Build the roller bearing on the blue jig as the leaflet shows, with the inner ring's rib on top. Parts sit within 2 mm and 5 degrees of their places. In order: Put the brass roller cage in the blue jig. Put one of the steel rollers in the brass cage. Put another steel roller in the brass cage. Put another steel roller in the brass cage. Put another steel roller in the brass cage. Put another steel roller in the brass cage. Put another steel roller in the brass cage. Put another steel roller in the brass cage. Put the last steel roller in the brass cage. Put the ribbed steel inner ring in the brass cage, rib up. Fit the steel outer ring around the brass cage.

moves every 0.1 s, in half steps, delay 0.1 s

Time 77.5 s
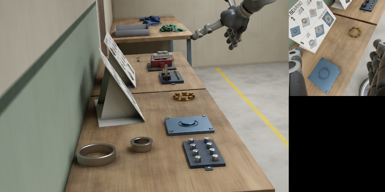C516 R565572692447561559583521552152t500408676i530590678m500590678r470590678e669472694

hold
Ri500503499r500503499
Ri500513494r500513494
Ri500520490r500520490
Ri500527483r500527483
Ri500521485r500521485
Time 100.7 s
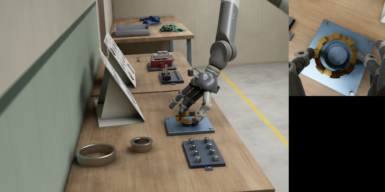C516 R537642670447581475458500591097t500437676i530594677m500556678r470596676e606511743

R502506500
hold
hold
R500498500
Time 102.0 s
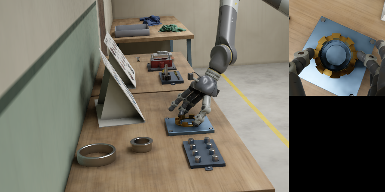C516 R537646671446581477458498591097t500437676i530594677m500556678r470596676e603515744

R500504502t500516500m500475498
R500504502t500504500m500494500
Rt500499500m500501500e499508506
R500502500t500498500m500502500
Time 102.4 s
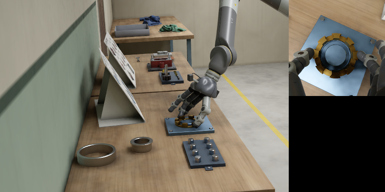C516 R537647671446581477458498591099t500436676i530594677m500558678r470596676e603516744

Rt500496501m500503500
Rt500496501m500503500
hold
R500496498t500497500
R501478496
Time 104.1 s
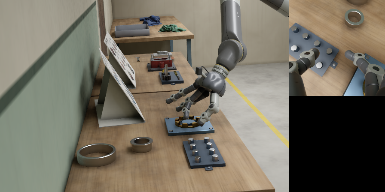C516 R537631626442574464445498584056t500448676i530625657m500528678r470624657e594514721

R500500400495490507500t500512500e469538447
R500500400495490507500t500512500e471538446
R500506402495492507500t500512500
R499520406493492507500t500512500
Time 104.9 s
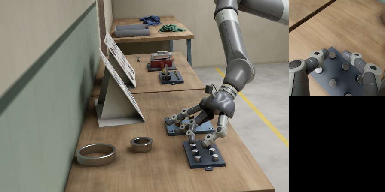C516 R537638585442565452435498576029t500469676i530623658m500521677r470625657e581533697

R501518496t500516495i500496504m500479492r500493506e492524500
R500508502t500500501i500501500m500506502r500505496
Ri500503498r500505495
Rr500505496
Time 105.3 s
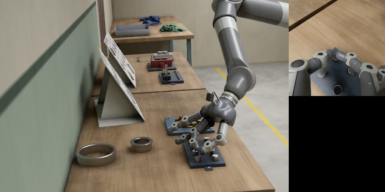C516 R537642582441564451434498575006t500480673i530622659m500509673r470617664e579538695

Rr500505496
R502506500r500505496
R500518500r500504496
R498528500
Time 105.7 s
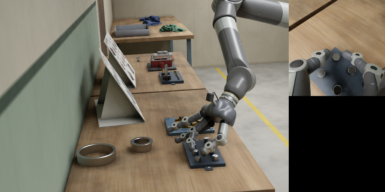C516 R537642582442564451434498575026t500474676i530625657m500523678r470622659e579539695

R498528502
R500520502t500505500m500495500
R500510500
R500504500t500505500m500495500
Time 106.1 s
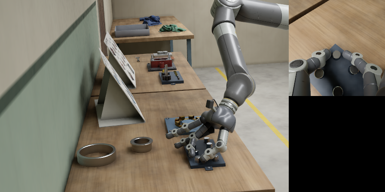C516 R536648582442564451434498575025t500475676i530625657m500523678r470624657e578544695

Rt500505500m500495500
Rt500505500m500499500
Rt500505498i500499501m500492497r500499501
Rt500511495i500495504m500482492r500494505
R498496502t500515493i500492507m500475488r500493506
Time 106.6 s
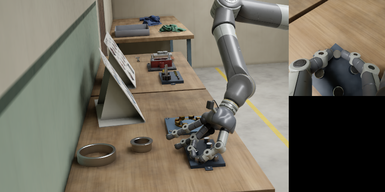C516 R536648582442564450434498575016t500480676i530625657m500519679r470624657e578544695

R499478508i500492506m500476489r500492506
R498462524500502500500t500511495i500492506m500481492r500492506
R496456556500506500500t500510496i500492506m500483493r500492506
R495462582500508500500t500506498i500492505m500489496r500492505e514458566
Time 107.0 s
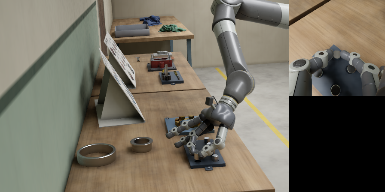C516 R536644584441564451435498576014t500480675i530615665m500518677r470615664e579540697

R494474599500510500500t500507497i500492505m500487495r500492505e516468578
R493484604500512500500t500509496i500493504m500484494r500492505e518474579
R493488604500512500500t500512496i500492504m500482493r500492505e521476575
R493490604500512500500t500513495i500493504m500479491r500492504e524478576
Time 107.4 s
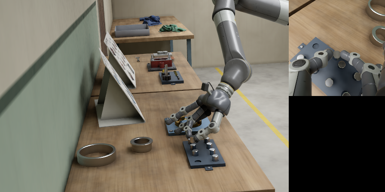C516 R534638605438564456441498580015t500480675i530606671m500517678r470605671e583532713

R492492606500512500500t500515494i500494503m500477490r500493503e527482572
R492492606500512500500t500516494i500495502m500475489r500495502e531480573
R490492606500512500500t500514495m500479491r500496502e536480570
R491494604500512500500t500514494i500497501m500478490e538480568
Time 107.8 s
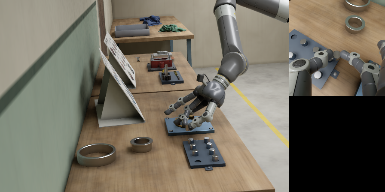C516 R533636628434564461448498585014t500480675i530597675m500517677r470597675e589527730

R493492604500512500500t500509496i500498501m500485494r500498501e542480567
R493492604500512500500t500506498m500490497e547480566
R492492606502512500500m500490496e549482562
R491496604502512500500
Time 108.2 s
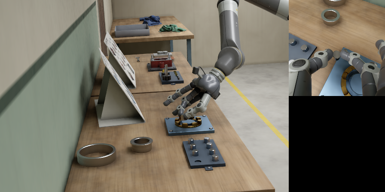C516 R531634652431564467456498590015t500480675i530594676m500517678r470594677e598523745

R493510601500510500500
R493520590500510500500
R494522566500508500500
R497520538t500507497i500501500m500489496r500501500
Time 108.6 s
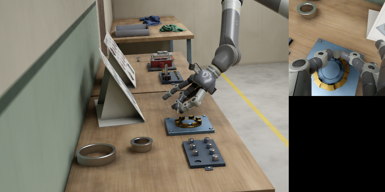C516 R529636674428564473463498593015t500479675i530594677m500517678r470594677e608523757

R499514516500502500500
R499510506
R500510500t500507498
R500508500
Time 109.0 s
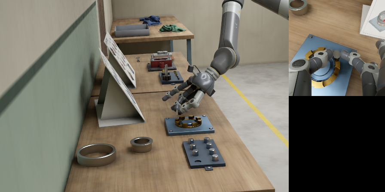C516 R529639679428564474465498594015t500479675i530595677m500517678r470595676e609526761

R500504500
hold
hold
hold
R500502500
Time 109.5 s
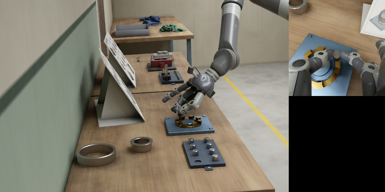C516 R529641679428564474465498594015t500479676i530595677m500517678r470595677e608527761

R500508500
R500510500
R500510500
R502510500
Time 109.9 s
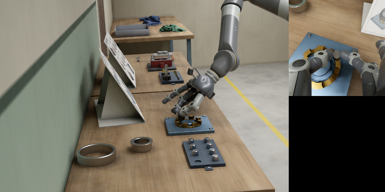C516 R529642679428564474465498594015t500479676i530595677m500517678r470595677e607529761

R500510500
R500508500
R500506500m500491497
R500504500t500503499m500496499
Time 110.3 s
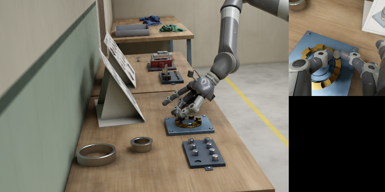C516 R529644679428564474465498594015t500479676i530595677m500517678r470595677e607531762

R500504500t500499500m500501500
Rt500498500m500501500
Rt500497500m500502500
R500500500t500496500m500503500
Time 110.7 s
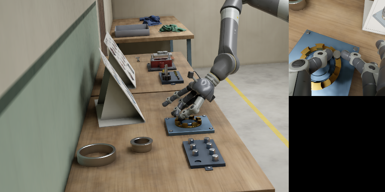C516 R529645679428564474465498594019t500478676i530595677m500519678r470595677e606532762

hold
Ri500512493m500503500r500512493
R501486496i500517491r500517491
R500466490500498498500i500519489r500520488
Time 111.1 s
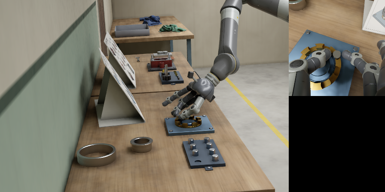C516 R529645679428564474465498594025t500474676i530601673m500523678r470601673e606532762

R499444471501494496500i500515489m500501500r500516489
R497430453503490494500i500508494r500511492e512418449
R496438432503484493500i500505496r500508493e505420432
R495460416504480491500i500505496e491434417
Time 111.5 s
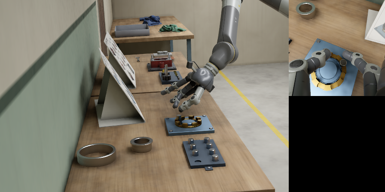C516 R528632671431567471460498592026t500474676i530617664m500524678r470621660e608519755

R507480408506478489500i500505496r500504496e483450415
R526492407506478489500i500505495e485458418
R539496410506476491500e491462419
R547498411508476489500i500504496r500503497e495464418
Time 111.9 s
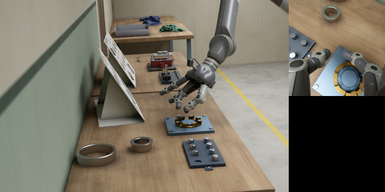C516 R532629651442573463445498584027t500474676i530621660m500524678r470621660e606507737

R547502411508476489500e496468414
R547510413508476491500e494474411
R543528421508478491500r500503497e483494419
R538546428508480491500e470516431
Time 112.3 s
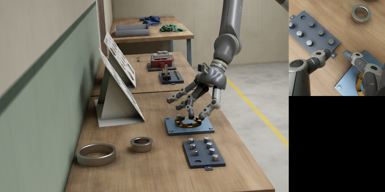C516 R542631631454579458431498572027t500474676i530621660m500524678r470620661e604501719

R528554448505486493500r500503497
R516546470503492496500r500503497
R508528487502496500500r500503497
Rr500503497
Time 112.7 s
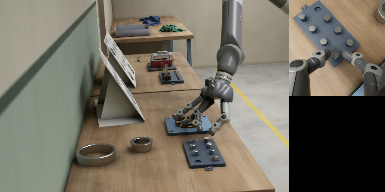C516 R548641622461582457424498565027t500474676i530621660m500524678r470618663e597507709

Rr500503497
Rr500504496
hold
R500510500r500506495
R502526500
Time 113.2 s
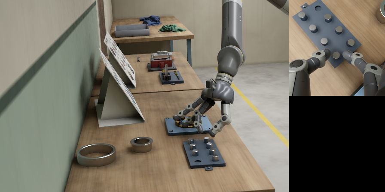C516 R548642621461582458424498565027t500474676i530621660m500524678r470615665e596508708

R500530502i500505496
R500524502t500501500i500504497m500498500r500508493
R502514500t500505500m500495500r500507494
R502508500m500495500
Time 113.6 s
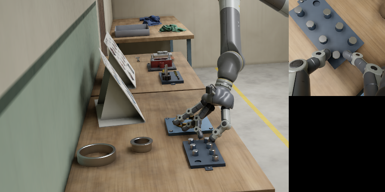C516 R548647621461582458424498565026t500474676i530624658m500524678r470619662e592513710

Rt500505500m500495500
Rt500505500m500495500
Rt500501500m500498499
Rt500507497i500499500m500488495r500498502
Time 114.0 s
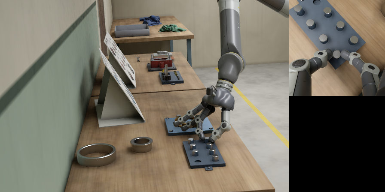C516 R548648621461582457424498565017t500479676i530623659m500519679r470625657e592514710

Rt500513494i500496503m500479490r500494505
R499490504t500517493i500493506m500475488r500490508
R498474510500504500500i500494505
R499466526500512500500t500512496i500495504m500480492r500492506
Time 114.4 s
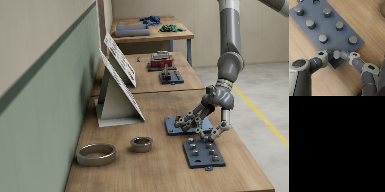C516 R548646622461582458424498565014t500480675i530614666m500517677r470617663e592513710

R499472551500522500500t500508497i500495503m500486495r500492505
R496478564500530500500t500510497i500496503m500483494r500492505
R495478570500532500500t500512495m500480492r500492505
R497478571500532500500t500514494m500478490r500492505
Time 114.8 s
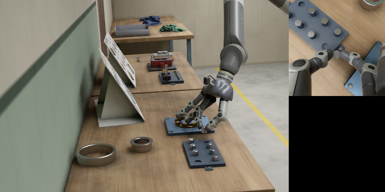C516 R547640633454582465438498578014t500480675i530606672m500517678r470608670e598507714

R497480571500532500500t500516494m500475489r500492505
R495482570502532500500e528474513
R495486570502532500500r500497501e524478513
R497498569500532498500r500499500e516488511
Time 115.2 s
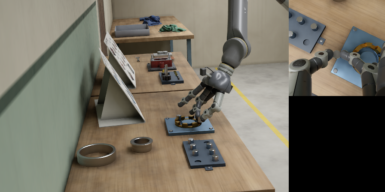C516 R546636649447582477458498591014t500480675i530608671m500517678r470599675e605500719

R496508564500530500500
R497512548502522500500r500497501
R498512530502514500500
R499510514t500515494m500476489r500497501
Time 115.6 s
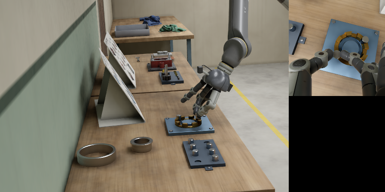C516 R546638662444582488476498597014t500480675i530608671m500517678r470597676e607499721

R499510506500502500500t500510496i500499500m500483493r500497501
R500508502t500506498m500489496
R500508500i500501499r500499500
hold
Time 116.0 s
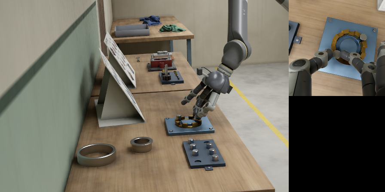C516 R545640663444582489478498598015t500480675i530602674m500518678r470593677e605501722

Rr500501500
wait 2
R500502500
R500506498
R502508498
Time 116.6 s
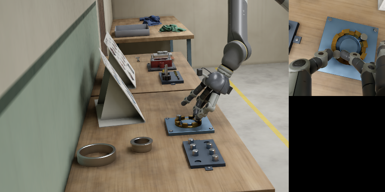C516 R545640663444582489478498598015t500480675i530602674m500518678r470594676e604502722

R502508500
R500508500
R500510500
R500510500
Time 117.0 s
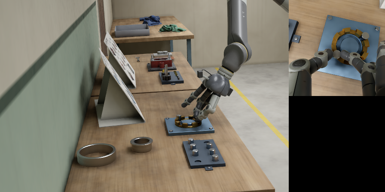C516 R546642663444582489478498598015t500480675i530602674m500518678r470594677e603504723

R500506500
R500504500t500504498i500504498m500493497
R500504500t500501500i500501499m500498500
R500504500t500499500i500499500m500501500
